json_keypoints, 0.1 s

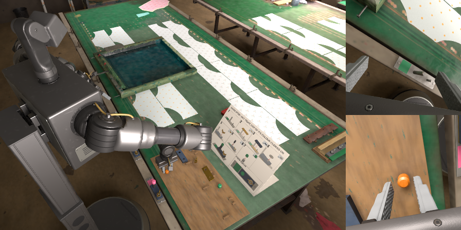R 375 -210 801, 0 0 -100, -95 31 0, 34. L 429 427 939, 50 -18 -85, 0 -98 20, 110. Base. Camera -140 -758 1960, 51 50 -70, 69 -72 -1
{"right": {"points": [375.2, -210.3, 921.0, 400.8, -218.8, 801.0, 349.5, -202.0, 801.0]}, "left": {"points": [368.8, 448.0, 1041.1, 429.1, 363.3, 952.7, 428.7, 490.6, 926.1]}, "base": [0.0, 0.0, 0.000]}

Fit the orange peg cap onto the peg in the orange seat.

{"right": {"points": [375.5, -209.9, 905.1, 401.3, -218.2, 785.1, 350.0, -201.4, 785.1]}, "left": {"points": [368.7, 448.0, 1040.9, 429.0, 363.3, 952.5, 428.6, 490.5, 925.8]}, "base": [-0.1, 0.0, 0.000]}
